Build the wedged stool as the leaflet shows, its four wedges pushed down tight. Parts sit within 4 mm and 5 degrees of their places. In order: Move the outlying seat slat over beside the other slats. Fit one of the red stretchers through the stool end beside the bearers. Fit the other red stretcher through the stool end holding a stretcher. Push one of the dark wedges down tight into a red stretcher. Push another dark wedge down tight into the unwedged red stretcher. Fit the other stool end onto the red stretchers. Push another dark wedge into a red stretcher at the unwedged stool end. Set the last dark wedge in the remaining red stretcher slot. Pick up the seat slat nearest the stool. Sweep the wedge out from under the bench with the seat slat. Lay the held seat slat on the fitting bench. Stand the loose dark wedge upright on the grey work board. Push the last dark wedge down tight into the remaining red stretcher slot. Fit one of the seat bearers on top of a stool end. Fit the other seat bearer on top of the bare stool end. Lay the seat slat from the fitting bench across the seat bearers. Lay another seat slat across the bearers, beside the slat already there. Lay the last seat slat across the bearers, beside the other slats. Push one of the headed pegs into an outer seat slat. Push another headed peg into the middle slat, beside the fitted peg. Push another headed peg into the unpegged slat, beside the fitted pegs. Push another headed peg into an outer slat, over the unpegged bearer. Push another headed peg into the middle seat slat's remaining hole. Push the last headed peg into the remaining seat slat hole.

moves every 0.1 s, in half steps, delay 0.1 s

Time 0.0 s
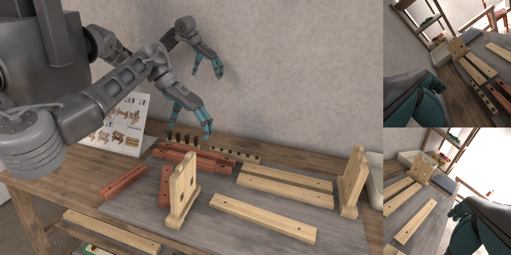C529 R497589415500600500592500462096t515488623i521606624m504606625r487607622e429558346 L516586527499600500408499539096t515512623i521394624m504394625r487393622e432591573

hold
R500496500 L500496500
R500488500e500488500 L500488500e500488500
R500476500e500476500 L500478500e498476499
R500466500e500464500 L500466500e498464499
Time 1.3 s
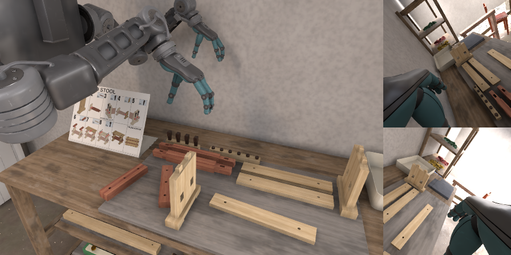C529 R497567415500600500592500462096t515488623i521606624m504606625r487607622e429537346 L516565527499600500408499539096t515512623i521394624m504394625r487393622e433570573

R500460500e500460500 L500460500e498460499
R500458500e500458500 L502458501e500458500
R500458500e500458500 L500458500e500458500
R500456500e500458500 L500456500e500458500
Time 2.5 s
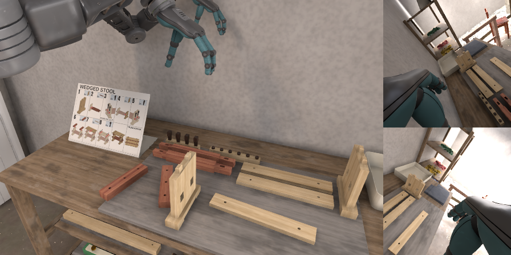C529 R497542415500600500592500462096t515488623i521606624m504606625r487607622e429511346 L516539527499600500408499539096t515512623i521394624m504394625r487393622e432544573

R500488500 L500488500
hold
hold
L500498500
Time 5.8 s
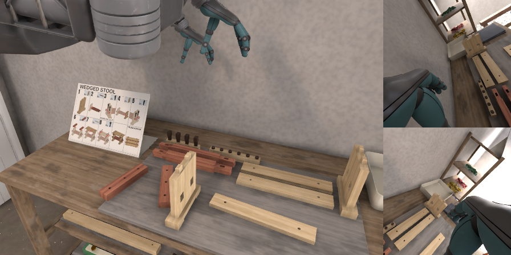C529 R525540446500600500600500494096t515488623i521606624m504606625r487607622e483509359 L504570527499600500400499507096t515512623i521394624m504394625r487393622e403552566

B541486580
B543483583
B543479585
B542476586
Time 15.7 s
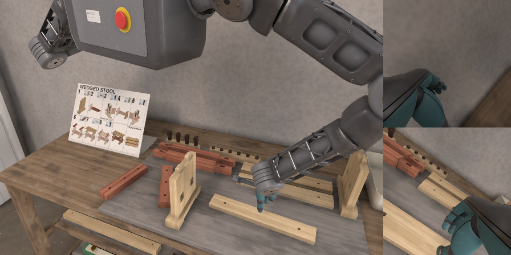C529 R557657408500600500546500589029t515524624i524569626m506569626r490540566e587535353 L462570548500600499436499423096t515512623i521394624m504394625r487393622e371552489

Rt500505500i500494500m500495500
Rt500505500i500495500m500494500
Rt500504500i500494500m500495500
Rt500504500i500494500m500495500
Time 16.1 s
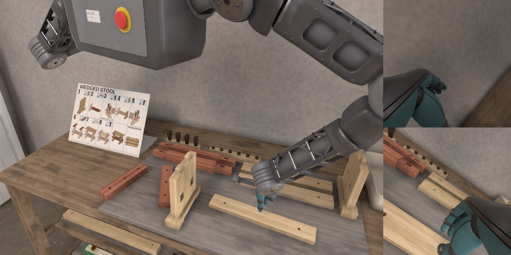C529 R557657407500600500546500589018t515529624i524563626m506563626r490540566e587535353 L462570548500600499436499423096t515512623i521394624m504394625r487393622e371552489

Rt500504500i500494500m500494500
Rt500504500i500494500m500495500
Rt500504500i500494500m500494500
Rt500505500i500494500m500494500
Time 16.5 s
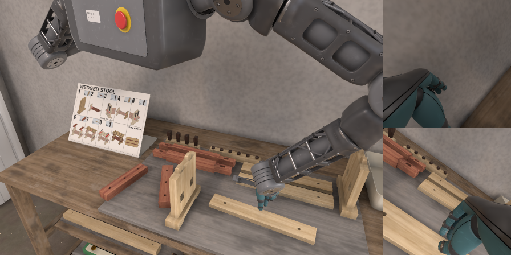C529 R557657407500600500546500589007t515534624i524555626m506557626r490540566e587535353 L462570548500600499436499423096t515512623i521394624m504394625r487393622e371552489

Rt500505500i500495500m500494500
Rt500497500i500503500m500506500
R498490499500498500500t500484500i500519500m500520499
R497480497t499472500i500529500m500532500
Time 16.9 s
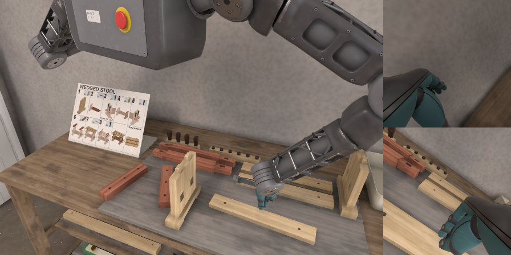C529 R556657407500600500546500589010t515533625i524556627m506560625r490540566e587534353 L462570548500600499436499423096t515512623i521394624m504394625r487393622e371552489

R498484495500498500500t500472500i501530499m500527500
R499494497i500522498m500519500
hold
Ri499505499
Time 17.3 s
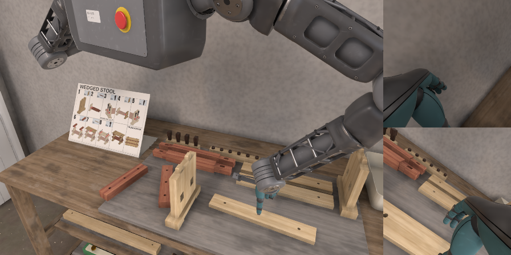C529 R556654407500600500545500589067t515506625i524587626m506588626r490540566e588533351 L462570548500600499436499423096t515512623i521394624m504394625r487393622e371552489

hold
hold
hold
R500506500
R500522500
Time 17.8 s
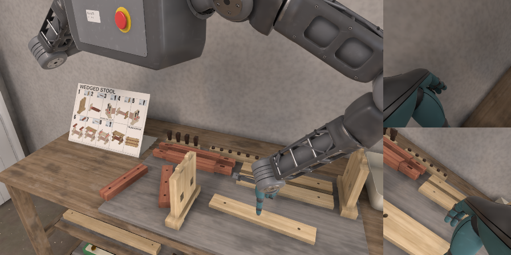C529 R556655407500600500545500589070t515504625i524589625m506589625r490540566e587533352 L462570548500600499436499423096t515512623i521394624m504394625r487393622e371552489

R500538500
R500544500502502501500
R500540500
R503534499
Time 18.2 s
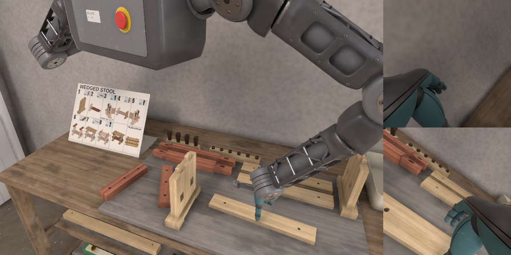C529 R556663407500600501546499589070t515504625i524589625m506589625r490540566e585539355 L462570548500600499436499423096t515512623i521394624m504394625r487393622e371552489

R502530501
R500530500
R500526500t500505500i500495500m500495500
R498516499e500510513
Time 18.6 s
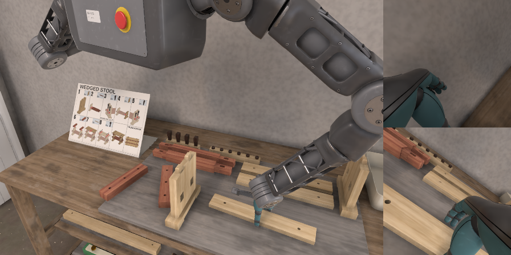C529 R556669407500600501546499589068t515505625i524588625m506589625r490540566e583544357 L462570548500600499436499423096t515512623i521394624m504394625r487393622e371552489

Ri500495500m500495500
Rt500505500i500495500m500495500
Ri500495500m500495500
R501504498i500495500
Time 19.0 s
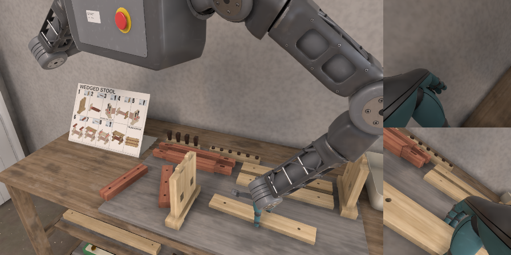C529 R556669407500600501546499589062t515507624i524581625m506586625r490540566e584544358 L462570548500600499436499423096t515512623i521394624m504394625r487393622e371553489

Rt500505500i500495500m500495500
Ri500495500m500495500
Rt500505500i500495500m500495500
Rt499500500i500500499m500495500
Ri500501500m500495500
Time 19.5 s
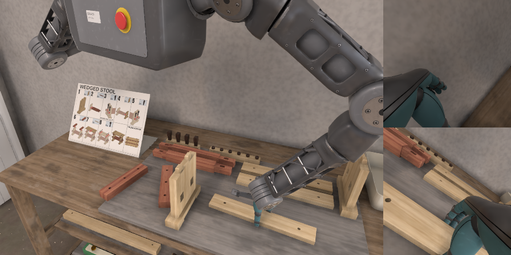C529 R556669407500600501546499589057t515507624i524579625m506581625r490540566e584544358 L462570548500600499436499423096t515512623i521394624m504394625r487393622e371553489

Rm500495500
R499500497m500495500
R499490497m500495500
R499474497t500504500i500499500m500499500
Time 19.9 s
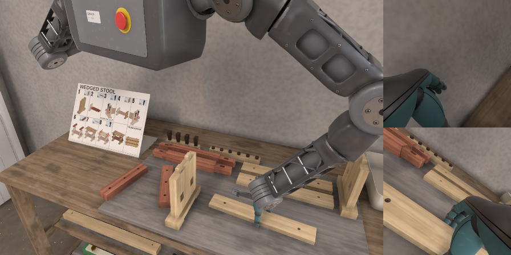C529 R556669407500600501546499589057t515507624i524580626m506578626r490540566e584543358 L462570548500600499436499423096t515512623i521394624m504394625r487393622e371553489

R501460498t501512500i499495500m500497499r500500499
R500454500t501519499i499492499m500494498r500500497
R500456500t501520497i499489498m500490497
R500464500t499500500i501499500m500500501r500500499
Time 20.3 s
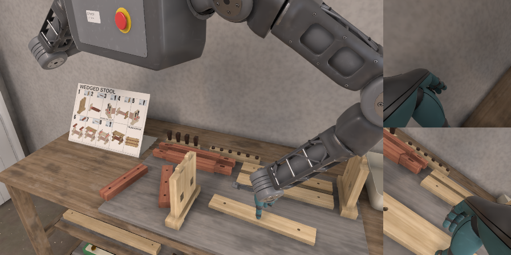C529 R556660407500600501546499589033t516523624i523572625m506571624r490540563e586537353 L462570548500600499436499423096t515512623i521394624m504394625r487393622e371553489

R500480500t499501501i501497501m500498502r500500503
Rm500498502
Ri500496500m500495500
Rt500505500i500494500m500494500
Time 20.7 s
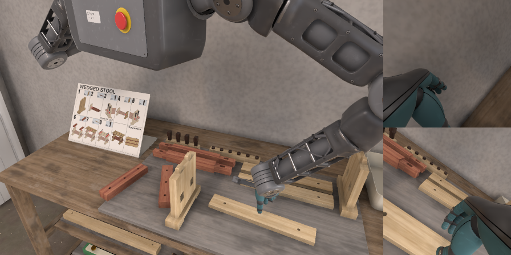C529 R556657407500600501546499589030t515524624i524569626m506568625r490540566e587535352 L462570548500600499436499423096t515512623i521394624m504394625r487393622e371553489

Rt500505500m500495500
Rt500505500i500495500m500495500
Rt500505500i500494500m500494500
Rt500504500i500494500m500494500
